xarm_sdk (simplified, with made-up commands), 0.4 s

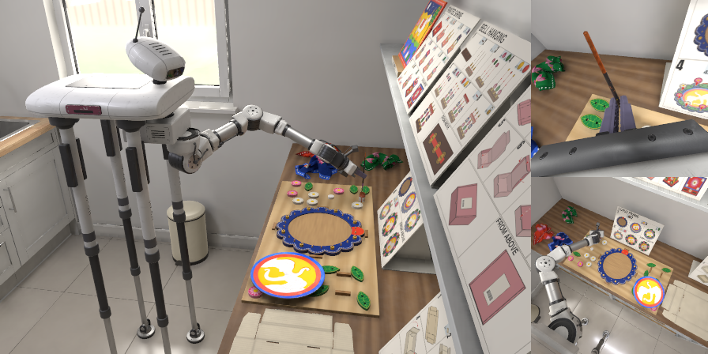R 945 299 142, 71 39 -59, 48 -88 -1, 5. Base. Camera 860 -1566 1005, -17 89 -43, 98 18 -2
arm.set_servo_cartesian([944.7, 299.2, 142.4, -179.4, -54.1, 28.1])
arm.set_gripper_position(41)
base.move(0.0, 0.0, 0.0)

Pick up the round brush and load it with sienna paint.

arm.set_servo_cartesian([946.7, 299.1, 113.7, -179.3, -54.2, 28.2])
arm.set_gripper_position(0)
